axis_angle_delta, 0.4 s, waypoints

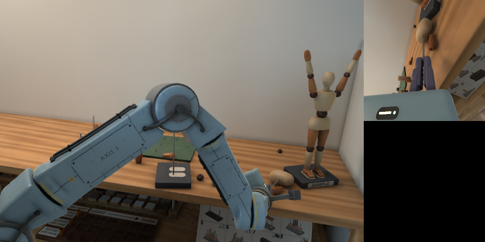R 522 -506 43, 93 -28 -22, -34 -52 -78, 3. Camera -297 -430 541, 91 22 -34, 24 -97 2

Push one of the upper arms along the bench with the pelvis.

position: -1.1 -0.5 0.0; rotation: 0.67 -0.45 0.59 1.8; gripper: 0.0
